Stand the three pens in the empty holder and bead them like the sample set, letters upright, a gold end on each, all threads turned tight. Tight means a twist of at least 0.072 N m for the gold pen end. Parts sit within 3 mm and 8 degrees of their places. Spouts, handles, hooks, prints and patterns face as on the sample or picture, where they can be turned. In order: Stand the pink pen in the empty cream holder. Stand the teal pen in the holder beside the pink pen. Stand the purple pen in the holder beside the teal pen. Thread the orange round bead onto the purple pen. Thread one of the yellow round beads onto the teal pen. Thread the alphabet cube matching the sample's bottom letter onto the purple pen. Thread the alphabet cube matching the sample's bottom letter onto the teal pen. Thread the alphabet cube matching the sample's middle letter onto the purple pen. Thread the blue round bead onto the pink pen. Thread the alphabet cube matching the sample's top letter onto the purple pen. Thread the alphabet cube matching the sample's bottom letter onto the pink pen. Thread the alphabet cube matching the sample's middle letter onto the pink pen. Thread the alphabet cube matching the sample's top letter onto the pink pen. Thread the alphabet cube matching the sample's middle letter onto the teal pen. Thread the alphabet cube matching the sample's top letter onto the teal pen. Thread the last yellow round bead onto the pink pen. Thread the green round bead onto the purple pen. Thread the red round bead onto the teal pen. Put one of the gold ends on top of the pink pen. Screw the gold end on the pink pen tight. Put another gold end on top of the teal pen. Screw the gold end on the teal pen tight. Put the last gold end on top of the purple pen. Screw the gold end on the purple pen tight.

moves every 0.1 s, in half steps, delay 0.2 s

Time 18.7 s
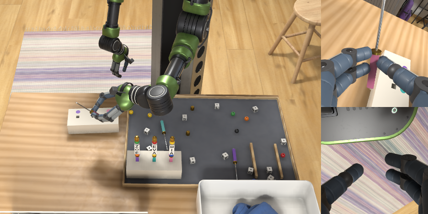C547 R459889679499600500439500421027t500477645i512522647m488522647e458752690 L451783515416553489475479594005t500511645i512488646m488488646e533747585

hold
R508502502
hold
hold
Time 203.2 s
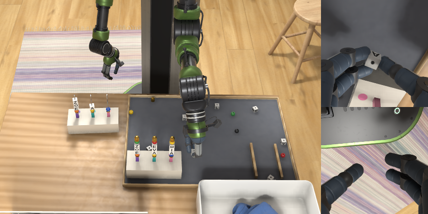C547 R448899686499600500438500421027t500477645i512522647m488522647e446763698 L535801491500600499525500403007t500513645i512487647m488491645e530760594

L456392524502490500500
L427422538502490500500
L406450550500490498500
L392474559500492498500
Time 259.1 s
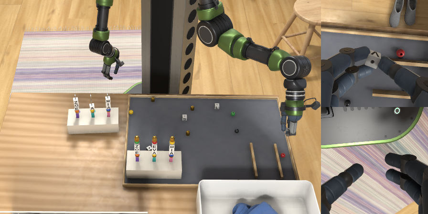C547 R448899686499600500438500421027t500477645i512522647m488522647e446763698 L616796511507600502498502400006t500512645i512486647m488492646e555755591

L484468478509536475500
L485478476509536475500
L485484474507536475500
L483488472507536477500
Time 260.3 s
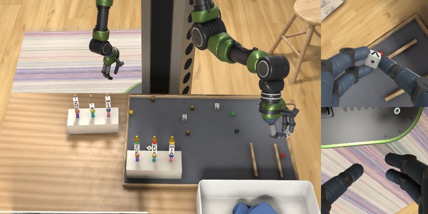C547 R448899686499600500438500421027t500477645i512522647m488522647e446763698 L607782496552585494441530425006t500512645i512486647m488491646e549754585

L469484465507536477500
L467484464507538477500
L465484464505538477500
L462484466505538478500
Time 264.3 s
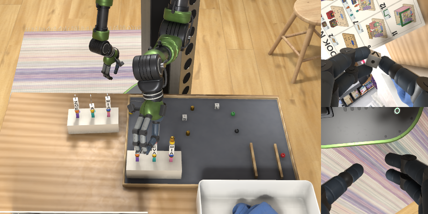C547 R448899686499600500438500421027t500477645i512522647m488522647e446763698 L494766464479553418554576536007t500513645i512486647m488491646e519755581

L435508536508538479500
L437508538508540479500
L439508538506540479500
L440510541507538477500
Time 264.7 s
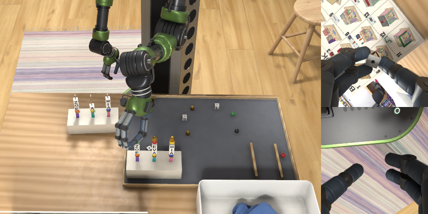C547 R448899686499600500438500421027t500477645i512522647m488522647e446763698 L482767470468560427571566524007t500513645i512486647m488491646e516755582

L442510543507538477500
L445508546507538477500
L449508547508538479500
L451510547508538479500
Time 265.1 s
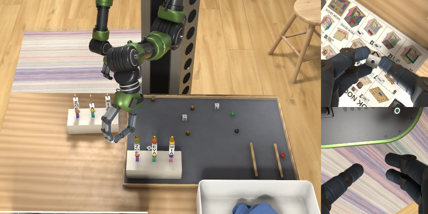C547 R448899686499600500438500421027t500477645i512522647m488522647e446763698 L471769478461568438584554507007t500513645i512486647m488491646e513754584

L453510549508538479500
L455510550507538477500
L458508553507538477500
L463508549506536479500
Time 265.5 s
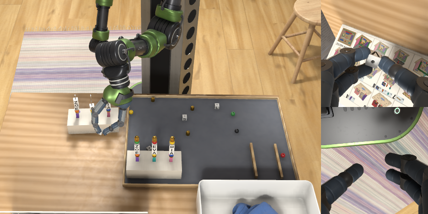C547 R448899686499600500438500421027t500477645i512522647m488522647e446763698 L462771487458577452590542488007t500513645i512486647m488491646e510754585

L477506534505524485500
L488504518
hold
hold
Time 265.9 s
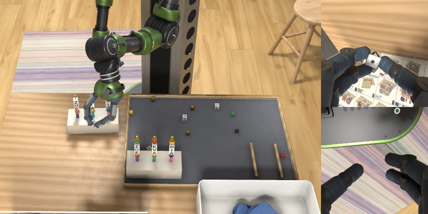C547 R448899686499600500438500421027t500477645i512522647m488522647e446763698 L456772495459583463591532472007t500513645i512486647m488491646e507755587

hold
L490504520504514493500
L478506538506526483500
L471506551507536477500
L470506555507538477500
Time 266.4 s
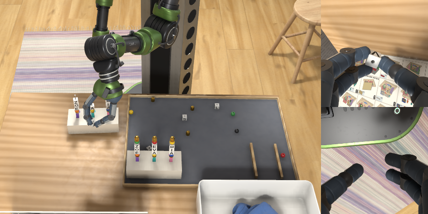C547 R448899686499600500438500421027t500477645i512522647m488522647e446763698 L455772496460584464590531470007t500513645i512486647m488491646e507754587

L472506555507538477500
L476506556509536477500
L480504555509536475500
L483502554509536475500
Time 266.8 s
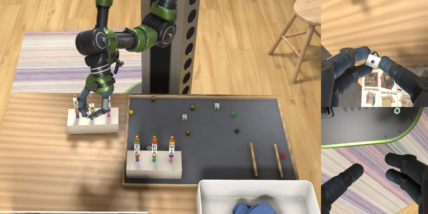C547 R448899686499600500438500421027t500477645i512522647m488522647e446763698 L450774506466591477585520451007t500513645i512486647m488491646e504755589

L483500554507536475500
L485500554507536475500
L489500555507536475500
L491498553507536475500
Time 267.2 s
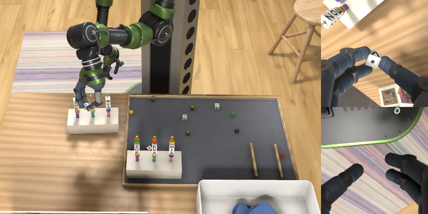C547 R448899686499600500438500421027t500477645i512522647m488522647e446763698 L447774516477597488574510434007t500513645i512486647m488491646e502754591

L494498550507536475500
L494498546507532477500
L497498536506526481500
L499498526505518487500
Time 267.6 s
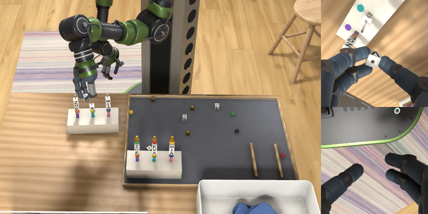C547 R448899686499600500438500421027t500477645i512522647m488522647e446763698 L445774525491600496558502419007t500513645i512486647m488491646e499754593

L499498514504510493500
L501500506
hold
hold
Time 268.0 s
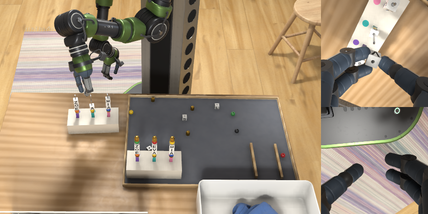C547 R448899686499600500438500421027t500477645i512522647m488522647e446763698 L445773531500600500547500412007t500513645i512486647m488491646e498754595

hold
hold
L504502501
hold
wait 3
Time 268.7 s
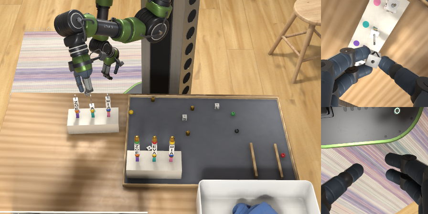C547 R448899686499600500438500421027t500477645i512522647m488522647e446763698 L445773531501600500547500412007t500513645i512486647m488491646e498754595

L505504503t500494498
L509506506
L511508506
L511508506500498502500
L511508506
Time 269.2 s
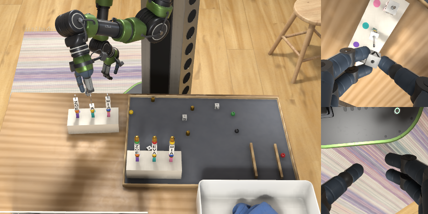C547 R448899686499600500438500421027t500477645i512522647m488522647e446763698 L446774531501600500547500412007t500512645i512486647m488491646e499755595

L511508506
L507510504
L504510501
L502512500
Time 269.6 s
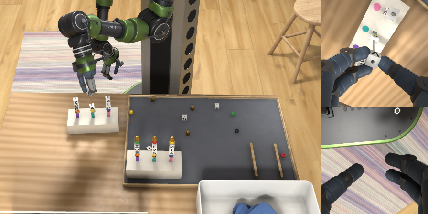C547 R448899686499600500438500421027t500477645i512522647m488522647e446763698 L447775532500600500547500412007t500512645i512486647m488491646e501756596

L502510502
L502510502
L502510502
hold
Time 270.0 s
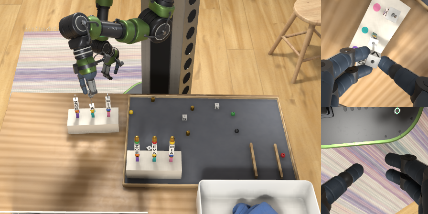C547 R448899686499600500438500421027t500477645i512522647m488522647e446763698 L448777532500600500548500412007t500512645i512486647m488491646e501756597

hold
hold
L502518500
L502534500
L502548500
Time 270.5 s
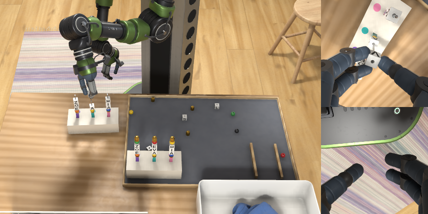C547 R448899686499600500438500421027t500477645i512522647m488522647e446763698 L448778532500600500547500412007t500512645i512486647m488491646e502756597

L502550500
L502544500
L502536500t500496498i500507497
Lt500499499i500502499
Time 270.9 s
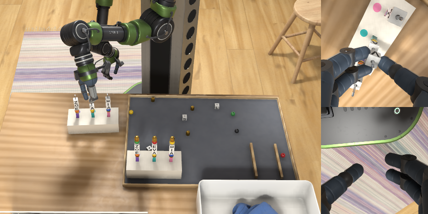C547 R448899686499600500438500421027t500477645i512522647m488522647e446763698 L448785532500600500547500412007t500512645i512486647m488491646e503757599

L502510502t500501500i500499500m500499500
Lt500502500i500498500m500497500
Lt500503500i500497500m500496500
Lt500504500i500496500m500495500
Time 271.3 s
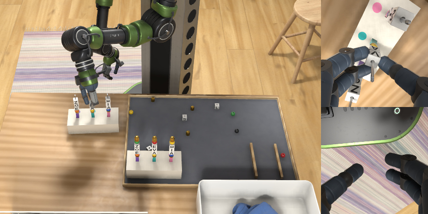C547 R448899686499600500438500421027t500477645i512522647m488522647e446763698 L448789532500600500547500412008t500513645i512485647m488490646e504758599

Lt500507500i500495499m500492500
Li500497500
Lm500495501
hold
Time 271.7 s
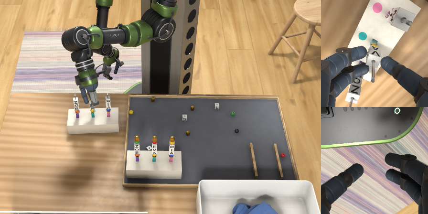C547 R448899686499600500438500421027t500477645i512522647m488522647e446763698 L448790532500600500547500412017t500518645i512481647m488485646e504758600

hold
Lm500499500
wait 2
L500502500500506500500
L502502500500512500500
L502504502500522500500
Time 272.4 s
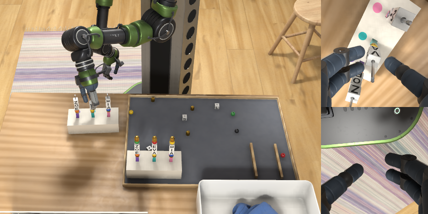C547 R448899686499600500438500421027t500477645i512522647m488522647e446763698 L448790532500600500547500412025t500522645i512479647m488480647e504758600

L504506503500530500500i500501500
L503506505500528500500t500497499i500504499m500503499
L504506503500522500500t500499501i500501500m500501500
L502504502500514500500t500498499i500503499m500503499
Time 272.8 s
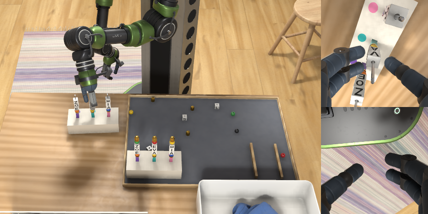C547 R448899686499600500438500421027t500477645i512522647m488522647e446763698 L448790532500600500534500406025t500522645i512480647m488480647e506758601

Lt500500501i500499500m500500501
hold
Lm500499500
hold
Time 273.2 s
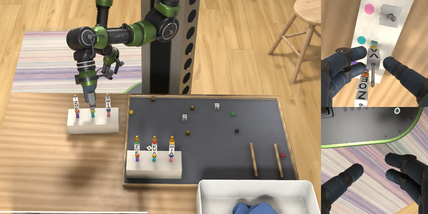C547 R448899686499600500438500421027t500477645i512522647m488522647e446763698 L448791532500600500526500404022t500520646i512481646m488481647e508759602

Lt500496500i500504500m500505500
Lt500494500
Li500505500
Lt500494500i500505500m500506500
Lt500499500i500505500m500506500
Lt500498499i500501500m500502499
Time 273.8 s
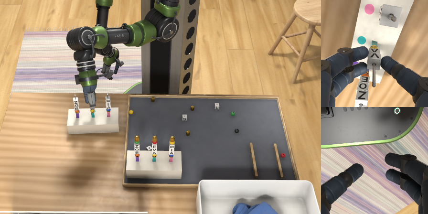C547 R448899686499600500438500421027t500477645i512522647m488522647e446763698 L448791532500600500526500404014t500516646i512484646m488485647e508759602

Lt500494497i500503498m500503498
Lt500492497m500503498
Lt500495498i500502499m500503499
Li500503499m500502499
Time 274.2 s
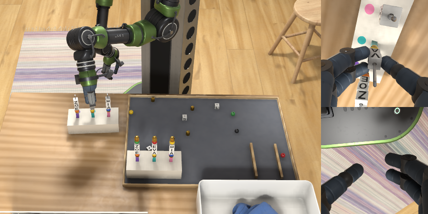C547 R448899686499600500438500421027t500477645i512522647m488522647e446763698 L448791532500600500527500404012t500515646i512486647m488487647e508759602

Lt500499500i500505499
hold
Lt500498500
L502500500500504500500t500497499m500501500
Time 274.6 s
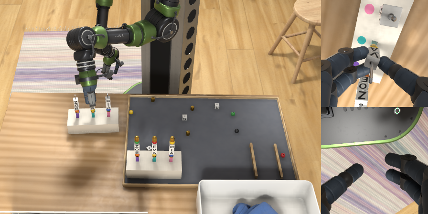C547 R448899686499600500438500421027t500477645i512522647m488522647e446763698 L448791532500600500527500404008t500512645i512485647m488489646e508759602

L502500500500508500500
L502500502500510500500t500496499i500505498
L500500502498510500500m500501500
L500502502498508500500
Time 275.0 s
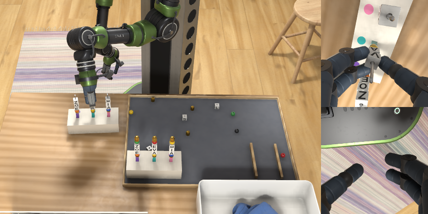C547 R448899686499600500438500421027t500477645i512522647m488522647e446763698 L448790532501600500524500403008t500513645i512485647m488490646e508759602

Lt500497499i500504499
Lt500499500i500501500
Lt500501500i500499500m500499500
Lt500503500i500498500m500497500
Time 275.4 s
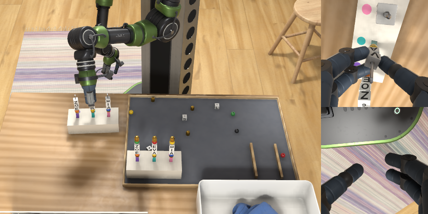C547 R448899686499600500438500421027t500477645i512522647m488522647e446763698 L448791532501600500520499402008t500513645i512485647m488490646e508759602

Lt500504500i500497500m500496500
Lt500505500i500496500m500495500
Lt500507500i500495500m500492501
Li500497500m500493501
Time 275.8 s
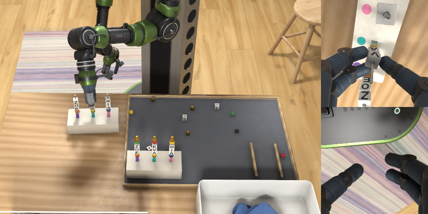C547 R448899686499600500438500421027t500477645i512522647m488522647e446763698 L448791532501600500519499402012t500515646i512483647m488488646e508759602

hold
hold
Lm500498500
hold
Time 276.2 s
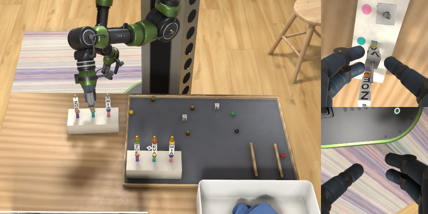C547 R448899686499600500438500421027t500477645i512522647m488522647e446763698 L448791532501600500519499402025t500522646i512479647m488481647e508759602

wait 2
L502500500500504502500
L504500501500510502500
L504502503502518500500
L504502503502524500500
L504502503500526500500
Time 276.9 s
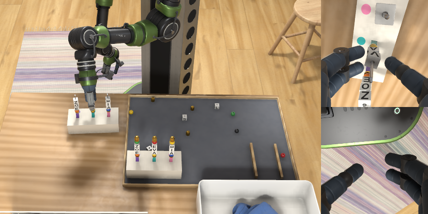C547 R448899686499600500438500421027t500477645i512522647m488522647e446763698 L448790532500600500517499401026t500522646i512479647m488479647e509759603

L504500503500526502500t500499500i500502500
L504500503500522502500t500495499i500504499m500503500
L504502503500518502500t500499500i500501500m500501500
Lm500501500
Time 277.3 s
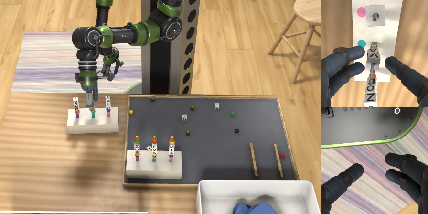C547 R448899686499600500438500421027t500477645i512522647m488522647e446763698 L448790533500600500502500400026t500522646i512479647m488479647e511760604

L502502500500504500500t500501500i500499500
hold
hold
L500500502
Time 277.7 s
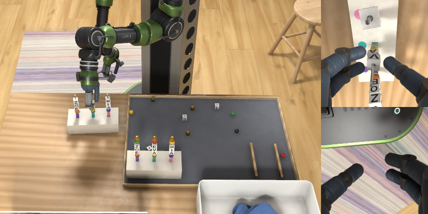C547 R448899686499600500438500421027t500477645i512522647m488522647e446763698 L449791533500600500494500400023t500520646i512481647m488480647e512760605

hold
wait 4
Lt500495500i500505500m500505500
hold
Li500505500m500505500
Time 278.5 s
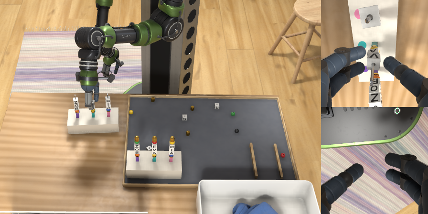C547 R448899686499600500438500421027t500477645i512522647m488522647e446763698 L448791533500600500494500400022t500520645i512481647m488481647e512760604

Lt500495500i500505500m500505500
Lt500495500i500505500m500505500
Lt500499500i500501500m500501500
Lt500497498i500503498m500503498
Lt500495497i500505497m500504497
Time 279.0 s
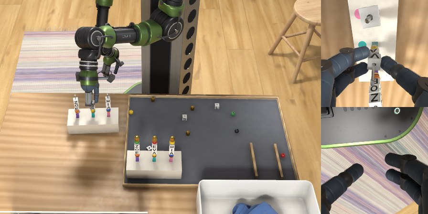C547 R448899686499600500438500421027t500477645i512522647m488522647e446763698 L448790533500600500494500400012t500515646i512486648m488486647e512760604

Li500505498m500504498
Lt500494498m500504499
L502500502
hold
L500500502500498500500m500505499
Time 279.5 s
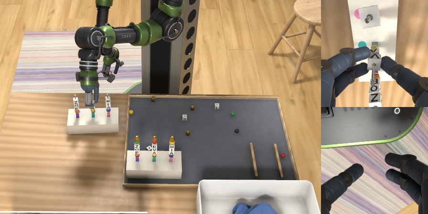C547 R448899686499600500438500421027t500477645i512522647m488522647e446763698 L448791533500600500494500400011t500515645i512486647m488486646e512760604

L500500502500494500500
L502500500500488500500
L502500500500482500500
L502502500500476500500
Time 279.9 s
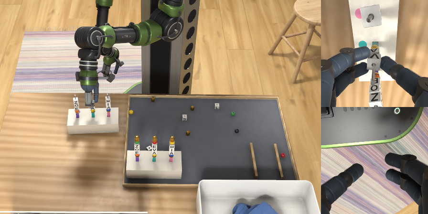C547 R448899686499600500438500421027t500477645i512522647m488522647e446763698 L448790533500600500495500400011t500514645i512486647m488486647e512760604

L502502500500474500500
L502502500500476500500
L502500502500482500500
L500500502500488500500
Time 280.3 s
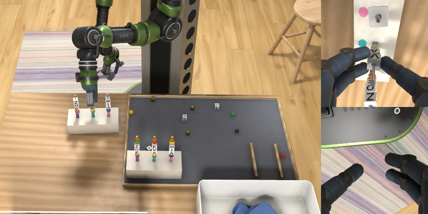C547 R448899686499600500438500421027t500477645i512522647m488522647e446763698 L448790533500600500508500400011t500514645i512486647m488486647e510760603

hold
L502502500t500497499i500503499m500502499
Lt500501500i500501500m500501500
Lt500502500i500498500m500498500
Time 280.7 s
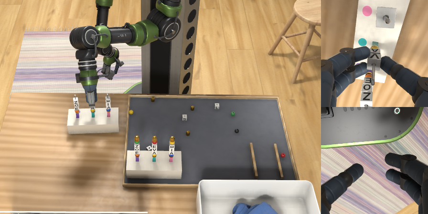C547 R448899686499600500438500421027t500477645i512522647m488522647e446763698 L448790533500600500517500402011t500514645i512486647m488486647e509759603

Lt500503500i500497500m500497500
Lt500503500i500495500m500496500
Lt500505500i500494500m500494500
hold
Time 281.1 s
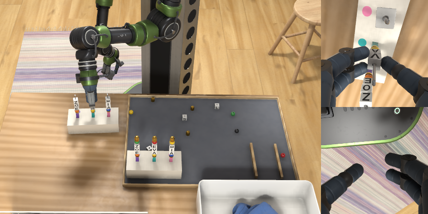C547 R448899686499600500438500421027t500477645i512522647m488522647e446763698 L448790533500600500517500402015t500517645i512485647m488485647e509760603

hold
hold
Lt500501500
hold
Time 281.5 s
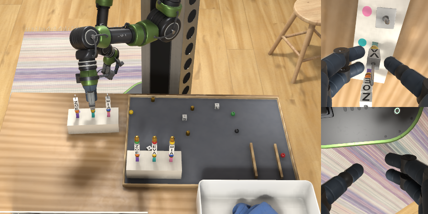C547 R448899686499600500438500421027t500477645i512522647m488522647e446763698 L448790533500600500517500402025t500522645i512479647m488479647e509760603

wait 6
L502502500
hold
hold
L502484502
L502464502
L500434502
L502416500500498500500t500499500i500501500m500501500
L513412495500492500500
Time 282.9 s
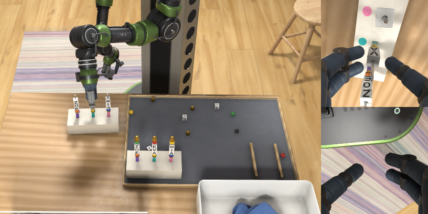C547 R448899686499600500438500421027t500477645i512522647m488522647e446763698 L448788533500600500517500402026t500522645i512479647m488479647e509759602

L528424485500482500500
L558460469500474500500
L583498454500466500500
L599526445500464498500
